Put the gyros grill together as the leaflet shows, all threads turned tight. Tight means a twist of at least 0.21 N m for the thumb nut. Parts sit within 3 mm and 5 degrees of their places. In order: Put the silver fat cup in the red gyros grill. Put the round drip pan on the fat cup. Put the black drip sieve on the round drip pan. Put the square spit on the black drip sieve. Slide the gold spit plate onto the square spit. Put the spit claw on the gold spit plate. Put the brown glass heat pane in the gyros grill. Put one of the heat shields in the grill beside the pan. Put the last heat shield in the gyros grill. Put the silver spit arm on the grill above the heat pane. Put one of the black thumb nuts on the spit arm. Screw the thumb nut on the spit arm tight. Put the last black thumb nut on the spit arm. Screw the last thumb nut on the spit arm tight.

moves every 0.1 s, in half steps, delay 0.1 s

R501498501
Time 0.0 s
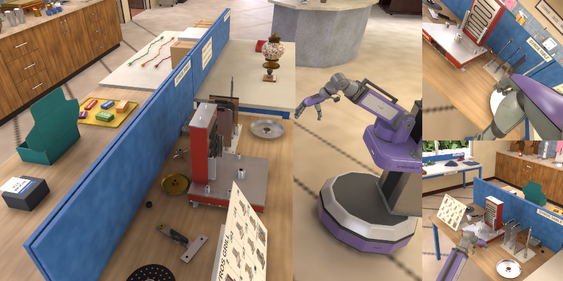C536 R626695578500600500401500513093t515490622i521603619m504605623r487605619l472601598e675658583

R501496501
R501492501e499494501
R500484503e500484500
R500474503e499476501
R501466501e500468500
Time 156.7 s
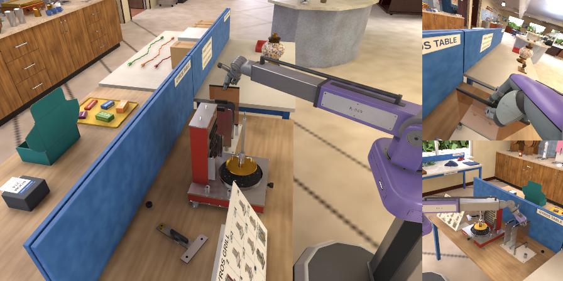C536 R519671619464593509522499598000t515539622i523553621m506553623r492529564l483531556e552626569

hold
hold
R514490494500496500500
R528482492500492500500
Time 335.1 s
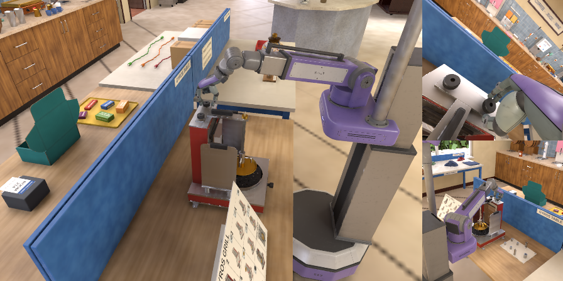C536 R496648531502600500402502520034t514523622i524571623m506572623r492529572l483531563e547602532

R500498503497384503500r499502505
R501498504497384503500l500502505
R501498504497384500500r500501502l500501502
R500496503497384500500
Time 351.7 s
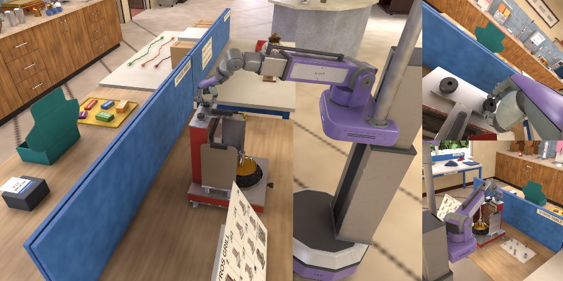C536 R496648530501600498412501547022t515530622i524567623m506566623r492530572l484531563e547602530

R500496503503614500500
R500496503501614499500m499490496r500499496l500500497
R500496503501614499500r500499496
R500496503501608499500
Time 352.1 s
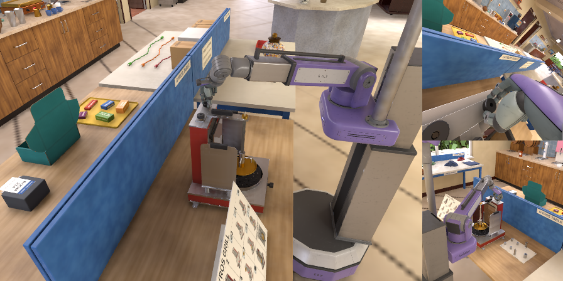C536 R496648530499600499469501595022t515529622i524567623m506566623r492528568l483530559e535602515

R501494504501574499500t503521492r500500497l500501499
R501494504501532499500
hold
Rr500501498
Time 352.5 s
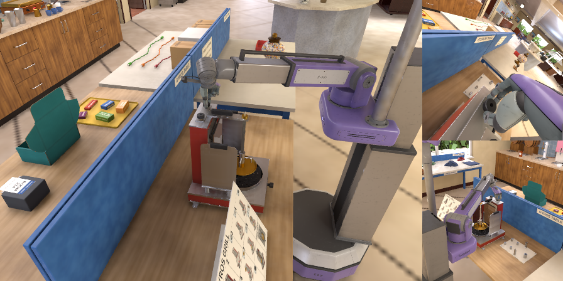C536 R496648530499600500511501599022t514529622i524567622m506566623r492528565l483531557e521601511

hold
Rt502511496i499496499m500495498r500500499
R501496504t500501500i500501500m500501500r500499501
R501496504500498500500t500499500
R503496503500494500500i500501500m500501500
R503498503500470500500t500500499i500501500m500501500
R501498501500430500500i500502500m500502500
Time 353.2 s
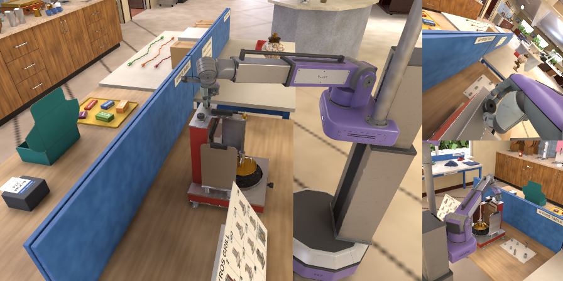C536 R496648530499600500509500600026t514526622i524567622m506567623r492528566l483531557e521601511

R504498501500400500500t500498499i500503500m500504500
R504496501500388500500i500502500m500503500
R504498501500384500500i501500500
R501498501500384503500t500498500i500499500m500501500r500500503l500499504
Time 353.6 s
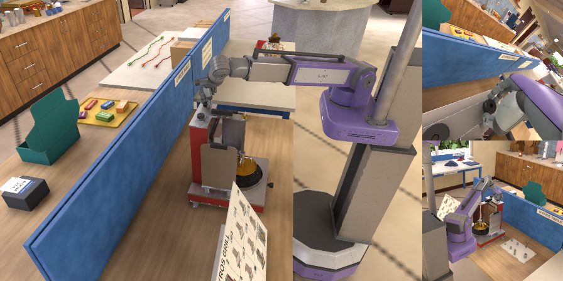C536 R496648530501600499453501588031t514525621i524570622m506570623r492528566l483531557e536602516

R503498503500384503500i500501500r500500504l500500504
R503498503499384501500t501499501r499502507l499500509
R503498503499384501500l500500505
R501496501499384501500r499501504l500500506
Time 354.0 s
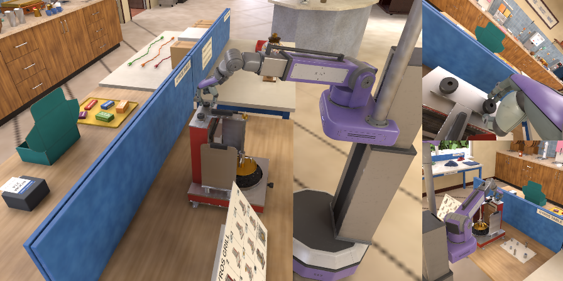C536 R496648530501600500404501529033t514523621i524570622m506571623r492528570l483531561e548602531

R501496501497384503500r500501503l500500505
R500496503496384501500r500501503
R501496504497386500500i500501501r500501502
R500496503499384501500r500501502l500501502
